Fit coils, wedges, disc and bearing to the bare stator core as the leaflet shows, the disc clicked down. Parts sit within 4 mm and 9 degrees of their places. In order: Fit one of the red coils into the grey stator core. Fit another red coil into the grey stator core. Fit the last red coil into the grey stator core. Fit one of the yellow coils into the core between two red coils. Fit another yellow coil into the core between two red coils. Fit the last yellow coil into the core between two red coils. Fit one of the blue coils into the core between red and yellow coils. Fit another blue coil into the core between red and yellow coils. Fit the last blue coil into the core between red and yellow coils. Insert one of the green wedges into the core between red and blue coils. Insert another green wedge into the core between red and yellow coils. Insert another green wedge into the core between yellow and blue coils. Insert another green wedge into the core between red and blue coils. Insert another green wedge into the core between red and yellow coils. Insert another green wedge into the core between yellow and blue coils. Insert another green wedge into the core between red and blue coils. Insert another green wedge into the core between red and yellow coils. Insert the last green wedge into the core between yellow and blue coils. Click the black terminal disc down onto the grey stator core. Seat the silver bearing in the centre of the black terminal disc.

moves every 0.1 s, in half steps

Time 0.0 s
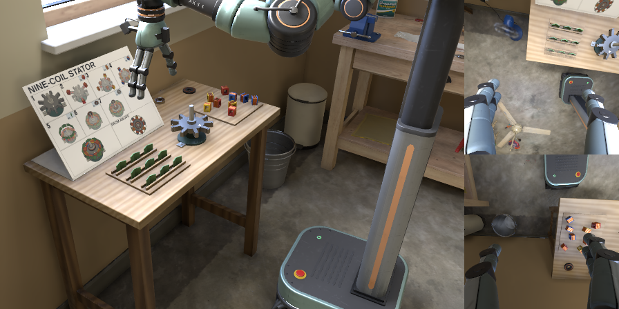C533 R542639690500600500455500411126t500425646i512574647m488574647e610604656 L457614506500600500545500589126t500575645i512426647m488426647e532571482

R504498500 L504498500
B501501503
B503503512
R502500500 B506505524
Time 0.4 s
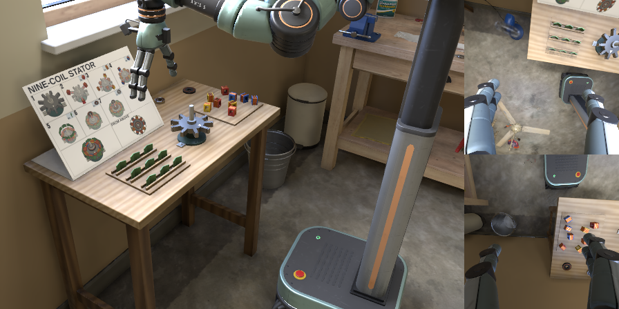C533 R540639689500600500456500410126t500425646i512574647m488574647e609604655 L458614504500600500544500590126t500575645i512426647m488426647e532571480

L500498498 B509508536
R498498498 B512511546
B514514557
B516516567
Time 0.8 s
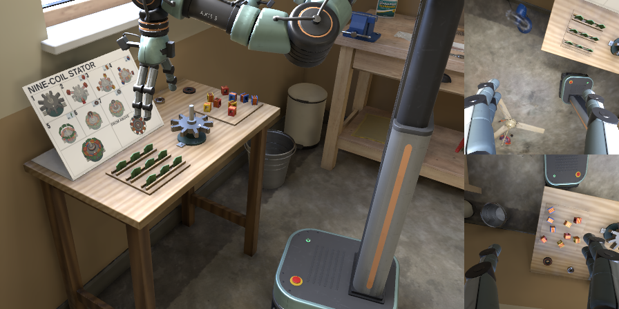C533 R516639673500600500470500405126t500425646i512574647m488574647e592604651 L463614478500600500530500595126t500575645i512426647m488426647e539571468

B517517572
B519518577
B520519581
B520520583
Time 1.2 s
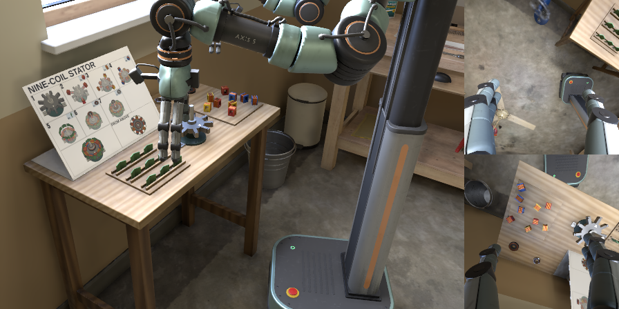C533 R487639643500600500492500400126t500425646i512574647m488574647e566604639 L479614441500600500508500600126t500575645i512426647m488426647e555571448

B519520580
B519519579
B517518574
B516516567
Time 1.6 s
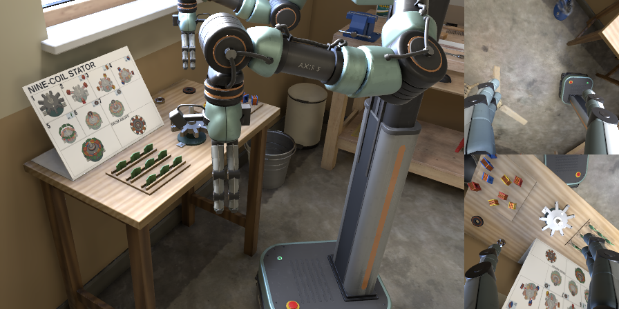C533 R468639611500600500512500401126t500425646i512574647m488574647e544604621 L499615411500600501488499599126t500575645i512426647m488426647e575571432

B514514561
B512511550
B509509539
B507506528
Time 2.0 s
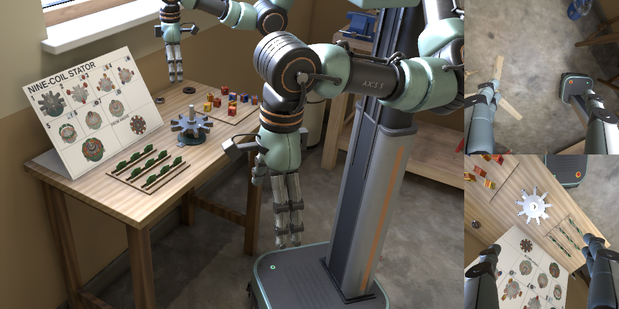C533 R457639583500600500528500404126t500425646i512574647m488574647e531604606 L520614391500600501472499596126t500575645i512426647m488426647e590571424

B504503514
hold
hold
hold
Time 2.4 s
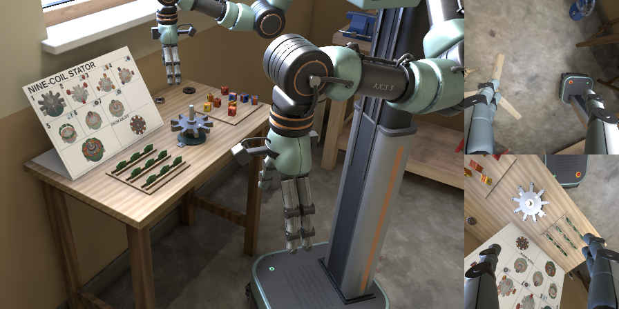C533 R456639581500600500529500404126t500425646i512574647m488574647e529604604 L522614390500600500471500596126t500575645i512426647m488426647e593571423

hold
hold
hold
hold
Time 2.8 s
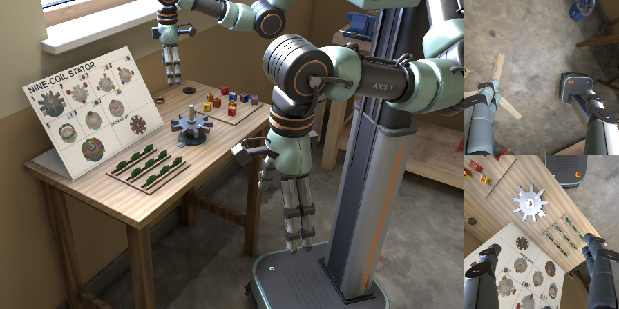C533 R456639581500600500529500404126t500425646i512574647m488574647e529604603 L522614390500600500471500596126t500575645i512426647m488426647e592571424

hold
hold
R506498506t500504500i500496500m500496500
R509498511500498500500t500512500i500488500m500488500
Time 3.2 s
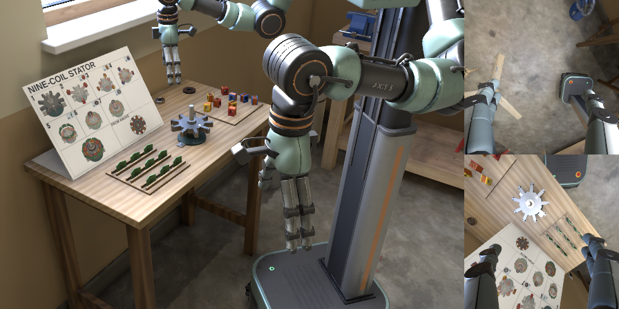C533 R456639581500600500529500404126t500427646i512571647m488571647e529604604 L522614390500600500471500596126t500575645i512426647m488426647e592571424

R520498524500492500500
R531498537500488500500t500510499i500489499m500489499
R541500545500486500500t500507499i500490499m500490499
R542500550498486500500t500506500i500489500m500489500
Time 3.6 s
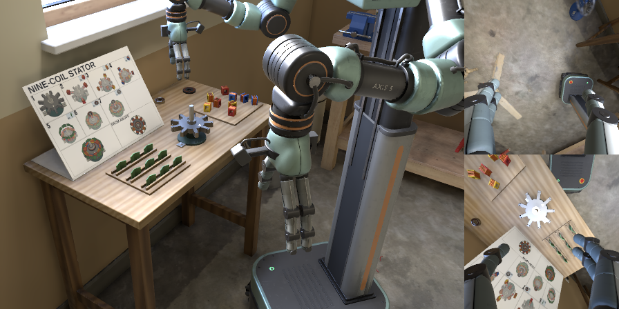C533 R463639588500600500537500407099t500440645i512556646m488556646e534605611 L522614390500600500471500596126t500575645i512426647m488426647e592571424

R544500552498486500500t500506500i500488500m500488500
R544498552500486500500t500506500i500487500m500487500
R544498550500486500500t500507500i500488500m500488500
R542500548500484500500t500508500i500488500m500488500
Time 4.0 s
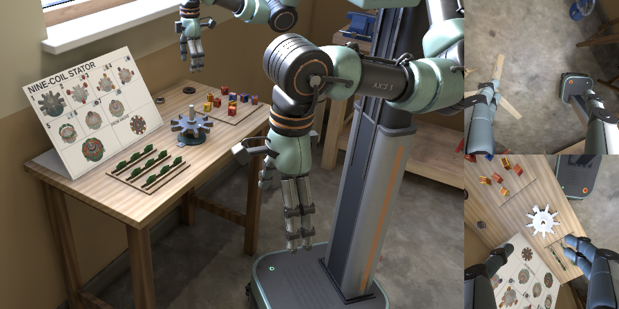C533 R472639598499600500546500411078t500448645i512542646m488542646e541605625 L522614390500600500471500596126t500575645i512426647m488426647e592571424

R544502550500484498500t500509500i500488500m500488500
R544506550500486498500t500509500i500488500m500488500
R544524552500486500500t500509500i500488500m500488500
R544546550498486500500t500509500i500494500m500494500
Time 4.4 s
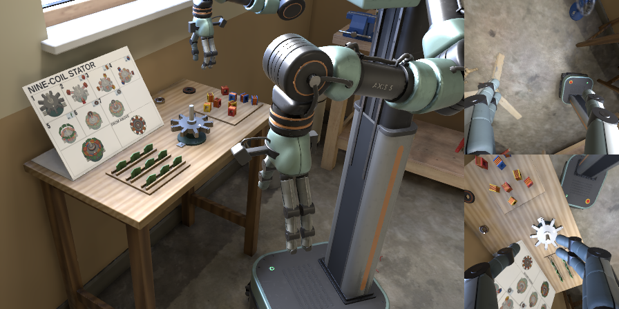C533 R480642608500600500556500417054t500458646i512529647m488529647e549600643 L522614390500600500471500596126t500575645i512426647m488426647e592571424

R544566550498484500500t500512500i500495500m500495500
R544578550500484500500t500512500i500496500m500496500
R542582548500486500500t500512500
R542584548500486500500t500504499i500496499m500496499
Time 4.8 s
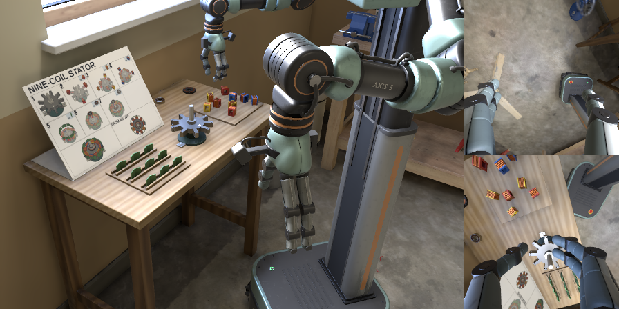C533 R489659618500600500564500423036t500472646i512524647m488524647e559595653 L522614390500600500471500596126t500575645i512426647m488426647e592571424

R544586550500486500500t500513496i500488497m500488497
R544584550500486500500t500503500i500498500m500498500
R544584550500484500500t500512497i500493498m500493498
R544586550500484502500t500497502i500506502m500506502
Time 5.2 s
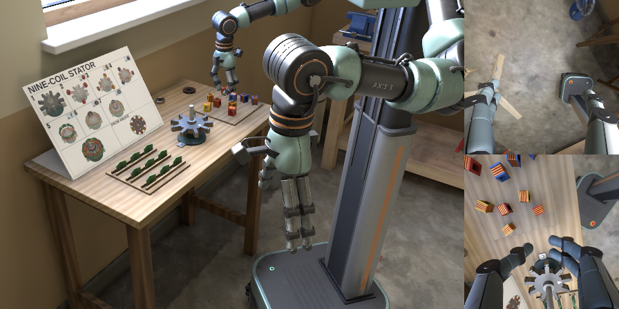C533 R497675627501600500571500430023t500478644i512519645m488519645e567592656 L522614390500600500471500596126t500575645i512426647m488426647e592571424

R541578545500486502500
R537568539500488500500
R526546526500492500500
R515524515i500501500m500501500
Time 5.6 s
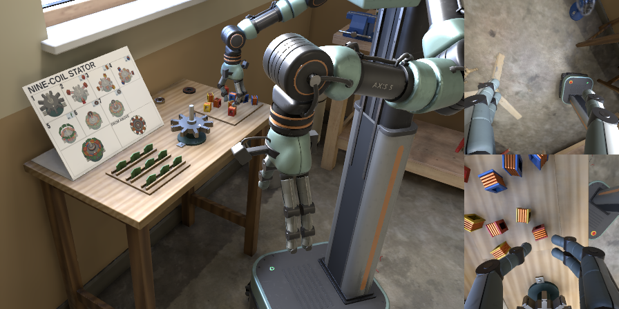C533 R504689635500600500577500437031t500475645i512523647m488523647e571592655 L522614390500600500471500596126t500575645i512426647m488426647e592571424

R506508506
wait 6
R502498502
hold
hold
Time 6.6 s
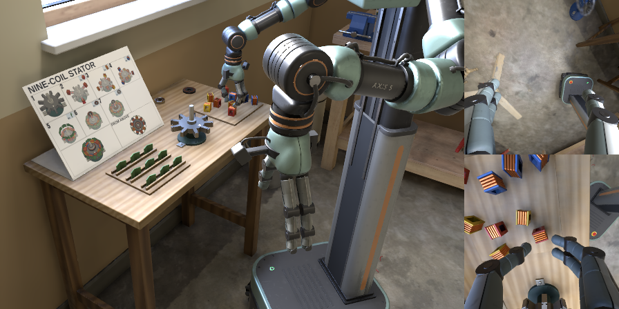C533 R505690635500600500577500436031t500475645i512524647m488524647e571592655 L522614390500600500471500596126t500575645i512426647m488426647e592571424

hold
R502506502500498500500
R502514502
R502528500
R500536502t500504500i500495500m500495500
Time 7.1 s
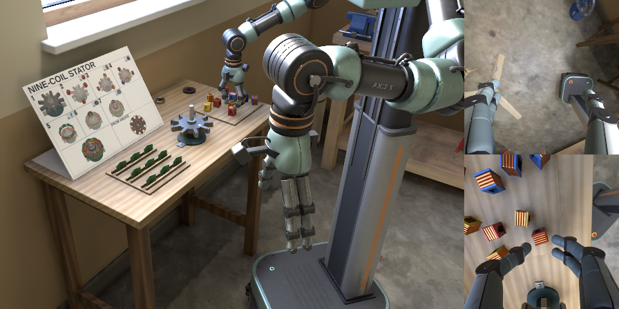C533 R505693635500600500578500437031t500475645i512524647m488524647e571594653 L522614390500600500471500596126t500575645i512426647m488426647e592571424

R500528502t500505500
R500514502t500505500i500495500m500495500
Rt500505500i500495500m500495500
Rt500505500i500495500m500495500
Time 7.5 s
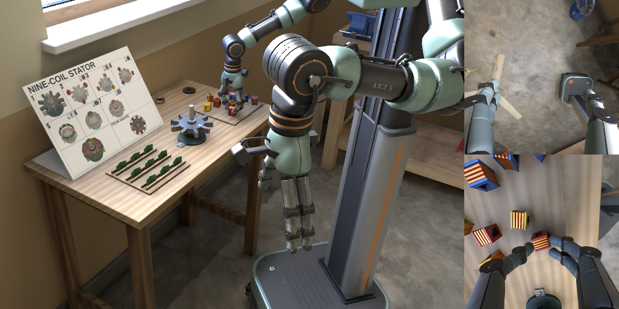C533 R504697635500600500578500437022t500480646i512519647m488518647e570596650 L522614390500600500471500596126t500575645i512426647m488426647e592571424

Rt500503499i500497499m500498499
Rt500505497i500495497m500497498
R494490498500502500500t500508497i500492497m500496498
R481478490500506500500t500508497
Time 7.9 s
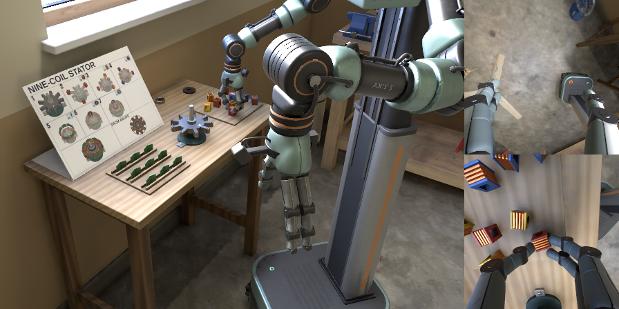C533 R504697635500600500577500437018t500482645i512519647m488514645e570596650 L522614390500600500471500596126t500575645i512426647m488426647e592571424

R448456478500514500500i500491497m500496499
R418446469500522498500i500490497
R391454463500528498500t500507498i500489497
R378476464500530498500
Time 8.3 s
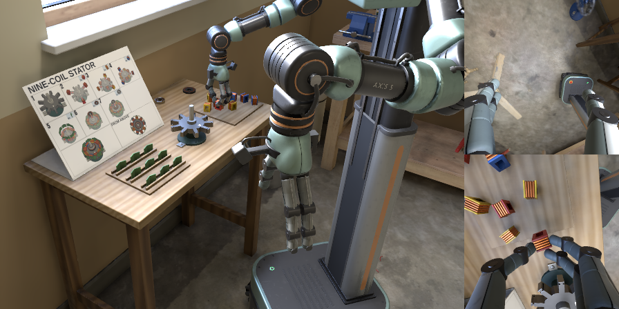C533 R492688631501600500570499429015t500483645i512520647m488511644e560599646 L522614390500600500471500596126t500575645i512426647m488426647e592571424

R370490464500532498500
R371496462500532498500
R383498455498532498500
R390496443498532498500
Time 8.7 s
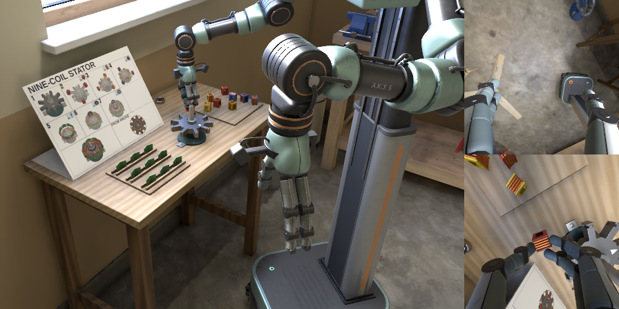C533 R462687621503600499549497413015t500483645i512519647m488511644e536602631 L522614390500600500471500596126t500575645i512426647m488426647e592571424

R401496434500532498500
R414498421500532500500
R440502395500530500500
R472508373500528500500
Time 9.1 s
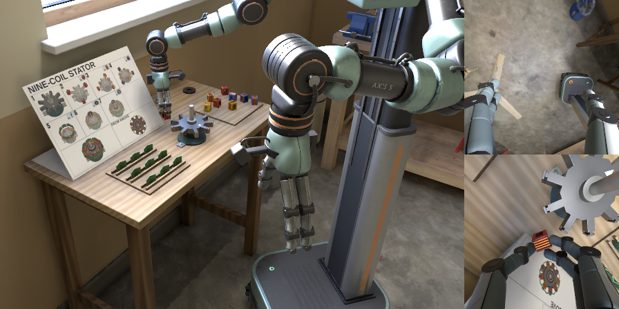C533 R446687608504600497531496405015t500483645i512519647m488511644e515596613 L522614390500600500471500596126t500575645i512426647m488426647e592571424

R508510378500522500500
R528510400500514500500
R530508448500506500500
R519502485
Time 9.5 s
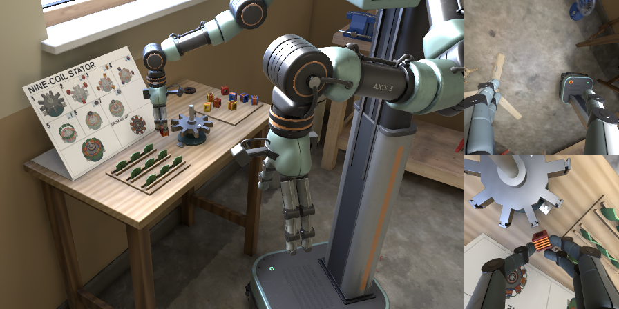C533 R447690583504600497518496402015t500483645i512520647m488511644e515596601 L522614390500600500471500596126t500575645i512426647m488426647e593571423

R511500507
R507500507
R504498504
hold
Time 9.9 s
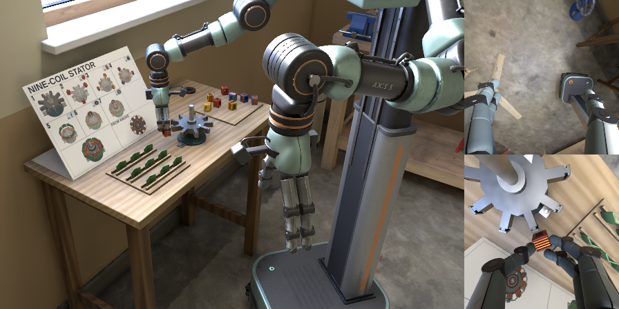C533 R449690584504600497518496402015t500483645i512520647m488511644e517598601 L522614390500600500471500596126t500575645i512426647m488426647e592571424

hold
hold
hold
hold
Ri500488496m500499500
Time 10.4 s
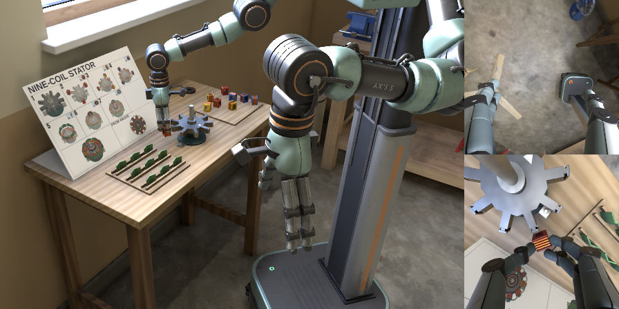C533 R449690584504600497518496402015t500483645i512520647m488511644e517598602 L522614390500600500471500596126t500575645i512426647m488426647e592571424

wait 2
R502498504
R500498506
R501498508498502502500
R503496508
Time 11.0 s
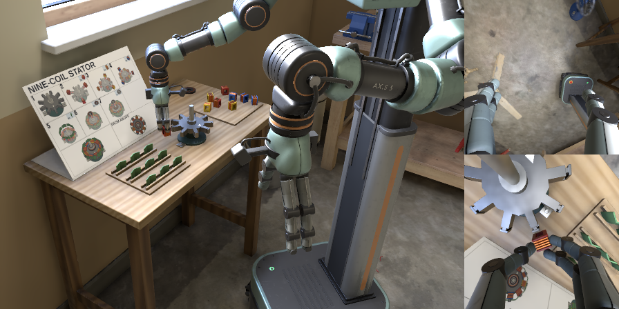C533 R448690585504600496517496402015t500483645i512519647m488510644e517598602 L522614390500600500471500596126t500575645i512426647m488426647e592571424

R509498511
R511498509
R513498509
R511498507
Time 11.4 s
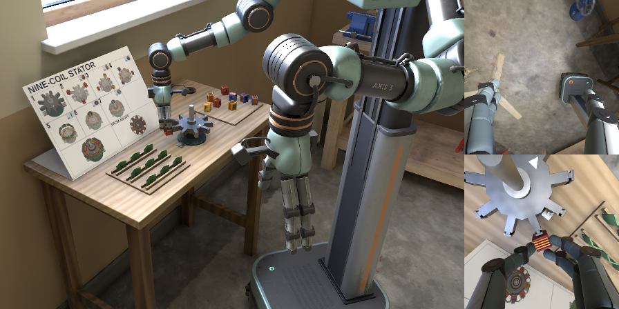C533 R450690586503600496517496402015t500483645i512519647m488510644e520600604 L522614390500600500471500596126t500575645i512426647m488426647e592571424

R511500507
R511498507
R513500509
R513500509
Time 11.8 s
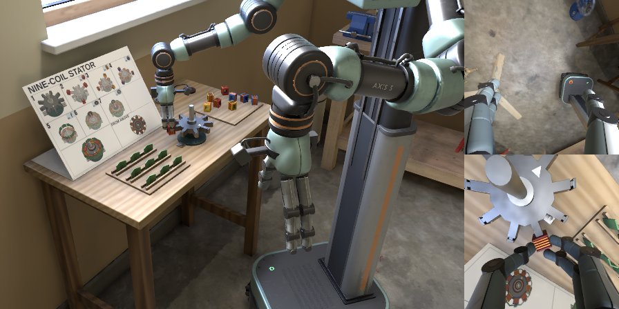C533 R452690587503600496517496402015t500483645i512519647m488510644e523601605 L522614390500600500471500596126t500575645i512426647m488426647e592571424

R511498507
R511498507
hold
R504498504
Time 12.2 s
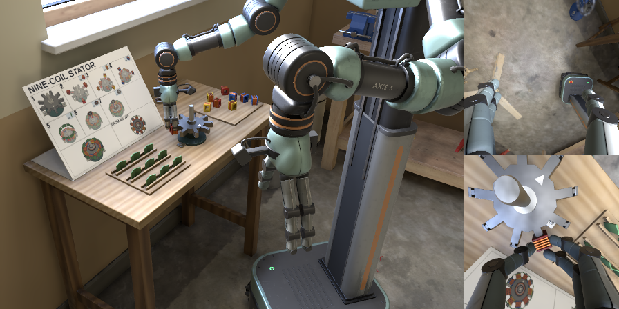C533 R454690588504600496517496402015t500483645i512519647m488510644e525602606 L522614390500600500471500596126t500575645i512426647m488426647e592571424

hold
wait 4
R504498504
hold
hold
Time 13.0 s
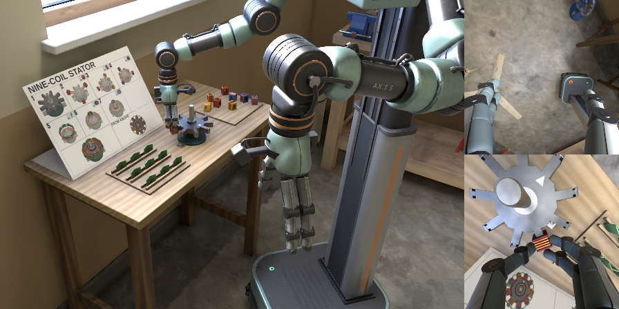C533 R455690588504600496517496402015t500483645i512520647m488510644e525602607 L522614390500600500471500596126t500575645i512426647m488426647e592571424

Rt500506498
Rt500503499i500494498
Rt500499500i500501500
Rt500498500i500502500m500502500
Rt500497500i500503500m500503500
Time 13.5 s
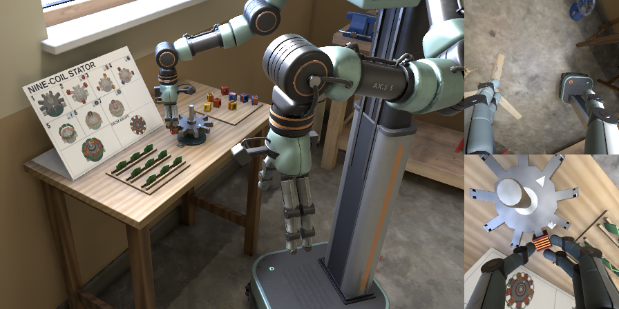C533 R455690589504600496517496402017t500482645i512521647m488510644e525602607 L522614390500600500471500596126t500575645i512426647m488426647e592571424

Rt500497500i500503500m500504500
hold
Ri500500499m500506501
Rt500499500i500498499m500506501
R496498500t500499500m500506501
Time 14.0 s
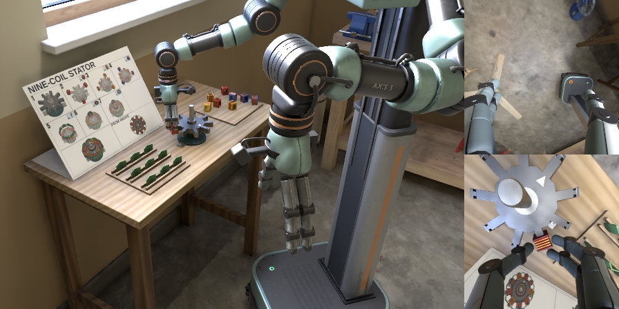C533 R455690589504600496517496402024t500479645i512523647m488516645e525602607 L522614390500600500471500596126t500575645i512426647m488426647e592571424

R490498495m500505501
R485498493m500503501
R481498490m500502501
R487498493502504502500t500504500i500495500m500497501
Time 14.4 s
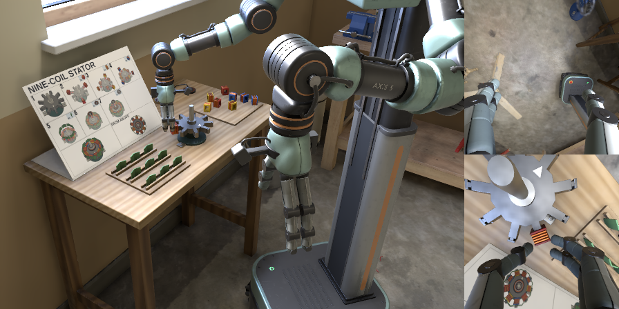C533 R452690587504600496517496402026t500478645i512522646m488521646e521600605 L522614390500600500471500596126t500575645i512426647m488426647e592571424

R494498496506508504500
R502500498506508504500t500504500i500495500m500496500
R504498500504506504500t500501500i500498500m500499500
R506498502t500503499i500498499m500497499
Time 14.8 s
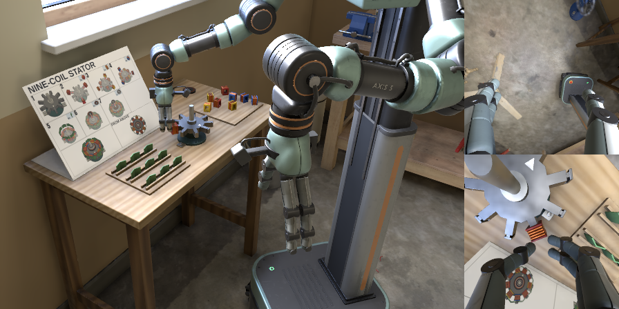C533 R451690586501600499512499401018t500482645i512517646m488517647e522601603 L522614390500600500471500596126t500575645i512426647m488426647e592571424

R508500503502502502500t500502500i500497500m500497500
R511500507t500502499i500498499m500498499
R517498509500500500500t500505499i500496499m500496499
R517498511t500508497i500494498m500494498
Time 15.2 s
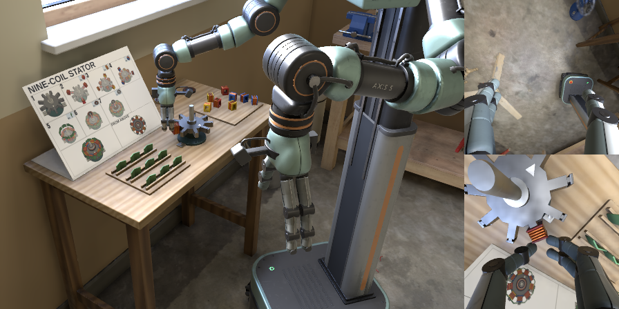C533 R453690587500600500511500401013t500485644i512515646m488515646e525602604 L522614390500600500471500596126t500575645i512426647m488426647e592571424

R513498509t500504499i500497499m500497499
R507498507t500497501i500502501m500502501
Rt500498501i500500501m500501501
Rt500500501i500498500m500500501
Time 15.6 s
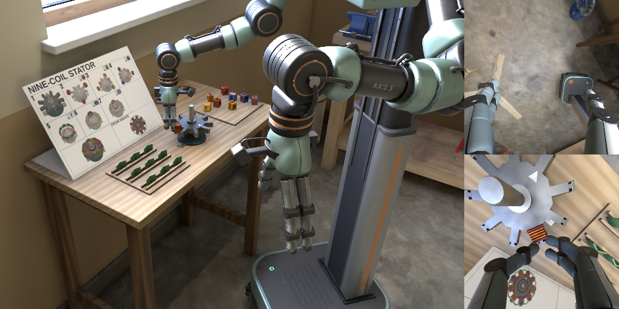C533 R454690588500600500511500401009t500487644i512514646m488513646e527603605 L522614390500600500471500596126t500575645i512426647m488426647e592571424

Rm500498499
Rt500502500i500497499m500498499
Rt500501500
R502500502t500499500i500498500m500500501
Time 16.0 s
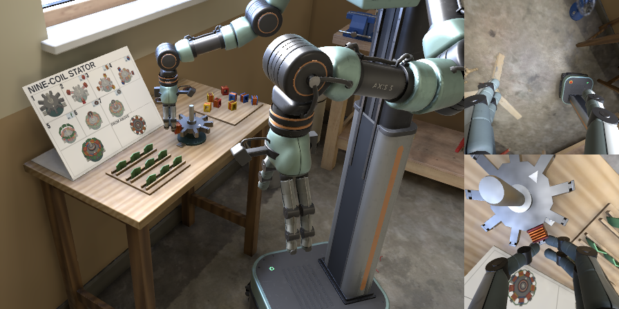C533 R454690588500600500511500401007t500489644i512514646m488511645e527603605 L522614390500600500471500596126t500575645i512426647m488426647e592571424

R502492502i500499500m500501501
R502478504t500498501m500502501
R508470525500502500500
R514470551500504500500t500498501
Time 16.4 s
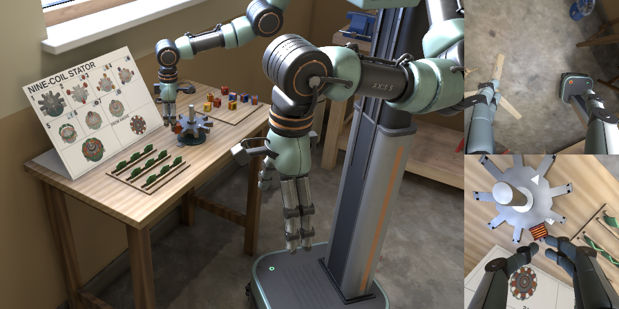C533 R454686589500600500511500401010t500487645i512515647m488513646e528604607 L522614390500600500471500596126t500575645i512426647m488426647e592571424

R527480584500506500500t500498500i500500499m500502500
R535490609500508500500t500494500i500505500m500506500
R546498624500510500500t500490500i500509500m500510500
R552498625500512500500t500490501i500509501m500509501
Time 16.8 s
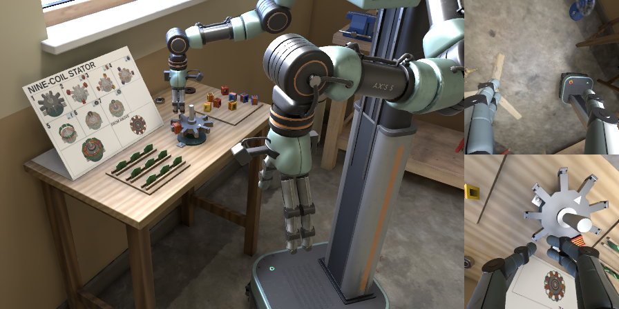C533 R461684609500600500505500400019t500481645i512517646m488517646e537605623 L522614390500600500471500596126t500575645i512426647m488426647e592571424

R561498621500512500500
R567500616498512500500t500497500m500503500
R575502612498512500500
R584504607500512500500
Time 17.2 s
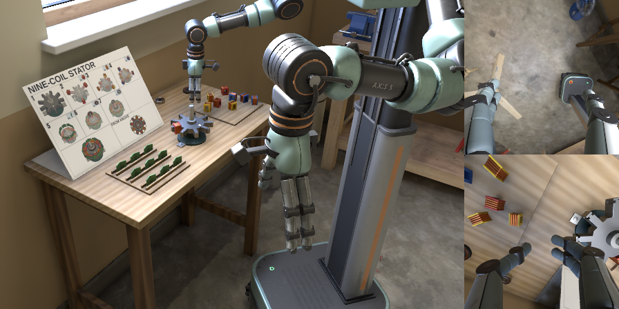C533 R474684633500600500497500400031t500475645i512523647m488523646e549599645 L522614390500600500471500596126t500575645i512426647m488426647e592571424

R588514601500510500500
R585528589500510500500
R565530567500508500500
R541522541
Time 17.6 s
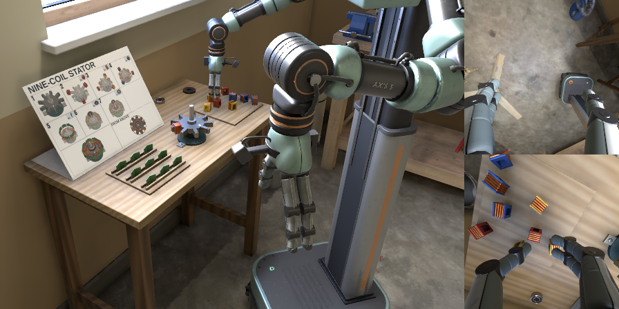C533 R491689651500600500489500401031t500475645i512523647m488524646e559589660 L522614390500600500471500596126t500575645i512426647m488426647e592571424

R519512518500502500500
hold
R502500500
hold
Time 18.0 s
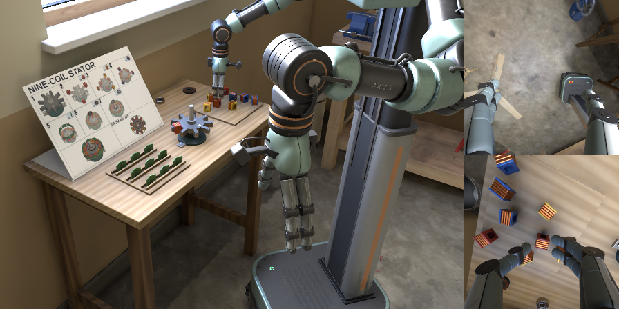C533 R493690653500600500488500401031t500475645i512523647m488524646e560589661 L522614390500600500471500596126t500575645i512426647m488426647e592571424

hold
hold
hold
hold
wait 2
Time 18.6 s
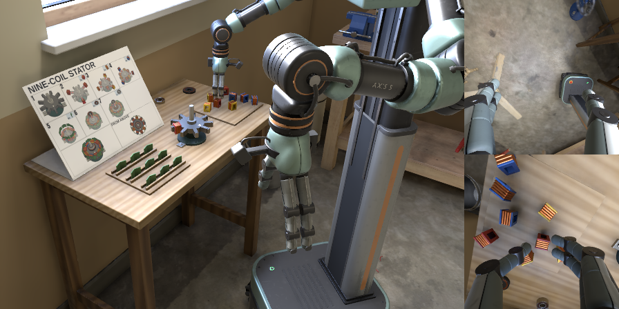C533 R493690653500600500489500401031t500475645i512523647m488524646e560589661 L522614390500600500471500596126t500575645i512426647m488426647e592571424

R500500500
R500500498
hold
hold
hold
